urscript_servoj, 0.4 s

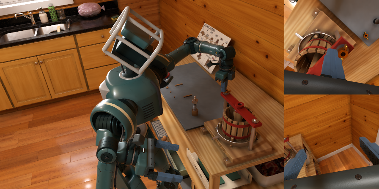R joints 14 43 50 142 -94 95 7, 353 -330 438, 87 39 -31, 41 -91 0, 110. L joints 93 78 -79 119 -83 102 -158, 365 346 281, 0 1 -100, 35 94 1, 0. Torso joints 421. Base. Camera 550 -823 1047, -42 72 -55, 89 44 -10
servoj([0.2505, 0.7577, 0.8780, 2.4792, -1.6326, 1.6608, 0.1140]) # right
rq_move(0) # right
servoj([1.6243, 1.3539, -1.3806, 2.0804, -1.4462, 1.7834, -2.7639]) # left
rq_move(255) # left
set_torso([0.421])
set_base([0.000, 0.000, 0.0000])

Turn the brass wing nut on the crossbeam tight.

servoj([0.2507, 0.7579, 0.8770, 2.4786, -1.6332, 1.6603, 0.1138]) # right
servoj([1.5983, 1.4450, -1.3790, 2.0975, -1.4607, 1.7671, -2.5807]) # left
set_base([0.000, 0.000, 0.0001])
